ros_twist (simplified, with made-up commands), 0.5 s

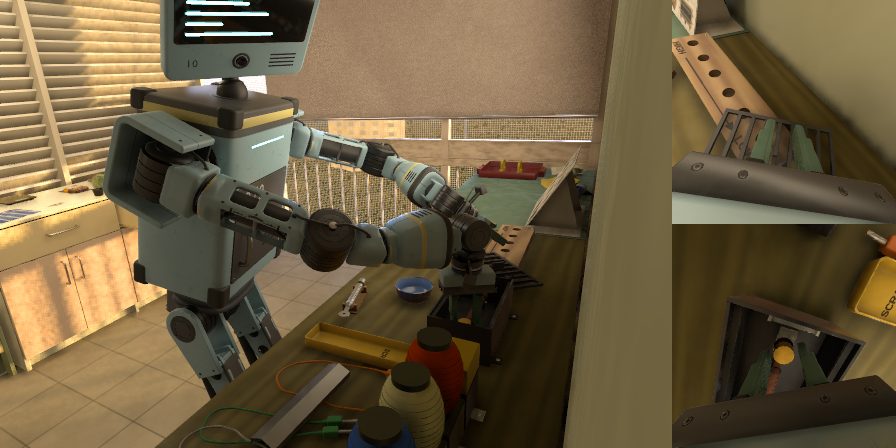R 576 -31 73, -1 0 -100, -95 -32 1, 38. L 657 325 135, 68 38 -63, 48 -88 0, 26. Base. Camera 591 -940 609, -30 90 -32, 95 30 -6

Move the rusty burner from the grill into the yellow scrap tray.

right_twist: {linear: {x: 0.000, y: 0.000, z: -0.001}, angular: {x: 0.00, y: 0.00, z: -1.64}}
right_gripper: {position: 0.000}
left_twist: {linear: {x: 0.000, y: 0.000, z: 0.000}, angular: {x: 0.00, y: 0.00, z: 0.00}}
left_gripper: {position: 0.025}
cmd_vel: {linear: {x: 0.000, y: 0.000}, angular: {z: 0.000}}
